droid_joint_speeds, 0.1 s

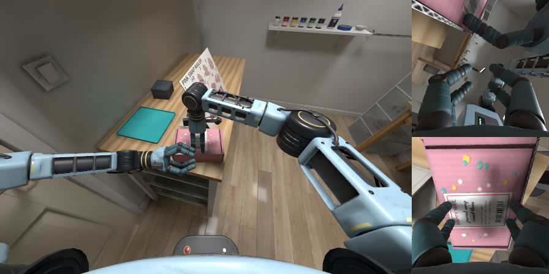R joints 82 5 -86 69 80 -89 -117, 510 33 81, 3 0 -100, -100 -2 -3, 97, tips 18 -56 130, 19 57 130, -19 57 130, -19 -57 130. L joints 87 61 -127 113 -154 -42 63, 384 52 127, 5 -100 -3, 47 0 88, 28, tips 19 23 131, 19 -22 131, -19 -22 131, -19 23 131. Torso joints 713. Base. Head 0 50. Camera 130 1 548, 64 0 -77, 0 -100 0

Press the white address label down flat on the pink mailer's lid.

[0.00, 0.00, 0.00, 0.00, 0.00, 0.00, 0.00, 0.19, 0.004, 0.057, 0.012, 0.000, -0.045, 0.015, 0.000, -0.040, 0.005, 0.000, 0.080, 0.015, 0.00, 0.00, 0.00, 0.00, 0.00, 0.00, 0.00, 0.74, 0.000, 0.000, 0.000, 0.000, 0.000, 0.000, 0.000, 0.000, 0.000, 0.000, 0.000, 0.000, 0.000, 0.000, 0.000, 0.00, 0.00, 0.00]
